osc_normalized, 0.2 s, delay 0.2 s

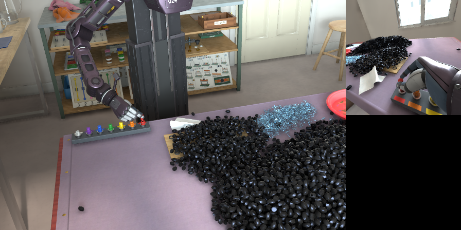R 294 -301 67, 25 72 -65, 96 -26 7, 2, tips 13 30 104, 13 52 106, 5 37 60, -8 34 53, -18 33 49. Base. Camera 1402 -781 733, -76 42 -49, 52 85 -7

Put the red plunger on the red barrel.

[-0.001, 0.007, -0.013, -0.020, 0.010, -0.152, 0.99, 0.000, 0.000, 0.000, 0.000, 0.000, 0.000, 0.000, 0.000, 0.000, 0.000, 0.000, 0.000, 0.000, 0.000, 0.000, 0.000, 0.000, 0.000]
